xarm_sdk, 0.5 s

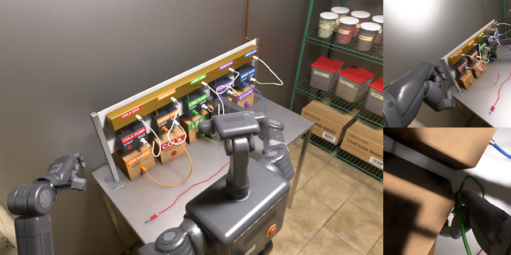R 577 -355 47, 26 80 -54, -7 -54 -84, 19, tips 17 23 106, 17 71 107, 7 44 74, -10 41 62, -22 39 58. L 337 309 457, 21 -42 -88, -78 47 -41, 18, tips 17 -24 106, 17 -70 108, 6 -44 74, -10 -40 66, -21 -39 60. Base. Camera -333 405 1103, 61 -47 -64, -65 -76 -6
right.set_servo_cartesian([576.8, -355.1, 47.0, -122.6, -4.8, -14.6])
right.set_gripper_position(169)
right.move_thumb(16.7, 23.4, 106.3)
right.move_index(16.7, 71.3, 107.3)
right.move_middle(6.5, 43.6, 73.7)
right.move_ring(-10.4, 41.2, 62.5)
right.move_little(-21.5, 39.0, 58.3)
left.set_servo_cartesian([337.1, 309.3, 456.7, -155.1, -13.5, -126.8])
left.set_gripper_position(159)
left.move_thumb(16.7, -23.8, 106.2)
left.move_index(16.9, -70.1, 107.6)
left.move_middle(6.2, -43.5, 74.3)
left.move_ring(-9.6, -40.1, 65.6)
left.move_little(-21.1, -38.9, 59.7)
base.move(0.0, 0.0, 0.0)

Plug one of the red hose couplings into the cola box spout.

right.set_servo_cartesian([536.8, -371.8, 60.0, -122.6, -4.7, -14.6])
right.set_gripper_position(165)
right.move_thumb(16.8, 23.6, 106.1)
right.move_index(16.5, 70.3, 107.5)
right.move_middle(6.5, 43.7, 73.9)
right.move_ring(-10.3, 41.0, 65.5)
right.move_little(-21.0, 38.9, 59.5)
left.set_servo_cartesian([336.4, 308.9, 457.0, -155.1, -13.5, -126.8])
left.set_gripper_position(160)
left.move_thumb(16.8, -23.7, 106.7)
left.move_index(16.5, -70.4, 107.7)
left.move_middle(6.3, -43.5, 74.4)
left.move_ring(-9.7, -40.1, 65.6)
left.move_little(-20.9, -38.8, 59.7)
base.move(-0.1, 0.0, 0.0)
